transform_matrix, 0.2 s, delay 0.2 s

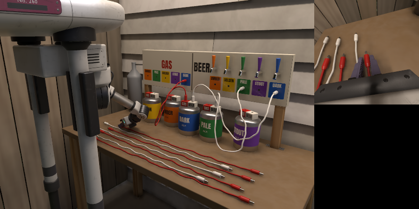R 674 392 15, -2 84 -55, 100 3 0, 20. Base. Camera -215 -724 539, 71 65 -27, 67 -74 -1
matrix: -0.016 1.000 -0.024 0.674 0.548 0.028 0.836 0.392 0.836 0.000 -0.548 0.015; gripper: 0.020
base: 0.000 0.000 0.000

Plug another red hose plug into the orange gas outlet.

matrix: -0.015 1.000 -0.021 0.674 0.551 0.026 0.834 0.390 0.834 0.001 -0.551 0.020; gripper: 0.000
